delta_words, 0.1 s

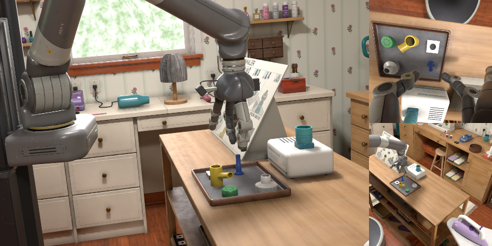R 115 298 1190, 0 100 1, -22 -1 97, 51, tips 0 -38 175, 30 125 157, 0 36 178, -30 124 157. Base. Camera 399, -2 20 98, 100 8 0

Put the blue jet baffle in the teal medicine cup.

R left 1 down 8 ccw 1 open 1t500500500i500500500m500499500r500499501 B500500500
